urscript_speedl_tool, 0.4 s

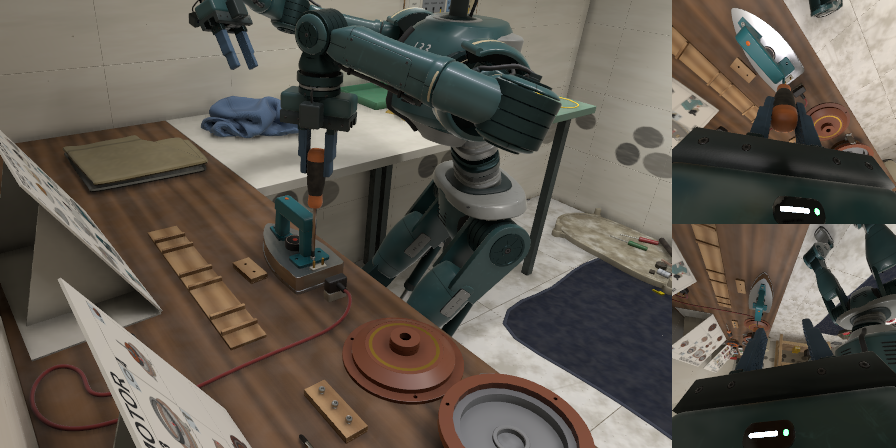R -177 242 1112, 40 83 -38, 46 17 87, 50. L -17 339 818, -1 100 0, 95 1 -30, 28. Base. Camera 558, 2 48 88, 100 -4 0

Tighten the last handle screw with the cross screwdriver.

speedl(in_tool([0.000, 0.000, 0.000, 0.00, 0.00, 0.00]), a=5) # right
rq_move(139) # right
speedl(in_tool([-0.004, -0.001, -0.002, 0.00, 0.01, 1.85]), a=5) # left
rq_move(237) # left
set_base([0.000, 0.000, 0.000])
